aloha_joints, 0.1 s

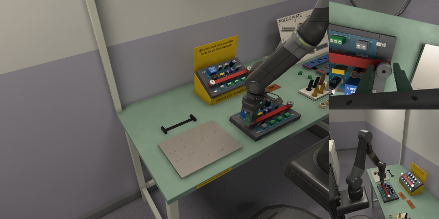R joints -30 30 118 0 33 -166, 373 103 57, 0 0 -100, -27 96 0, 34. Torso joints 506. Base. Camera -99 714 693, 72 -33 -61, -48 -88 -8
[-0.516, 0.523, 2.053, -0.001, 0.568, -2.899, 0.31, 0.506, 0.000, 0.000, 0.000]

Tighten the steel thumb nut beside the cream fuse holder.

[-0.516, 0.525, 2.050, -0.001, 0.570, -2.898, 0.00, 0.506, 0.000, 0.000, 0.000]
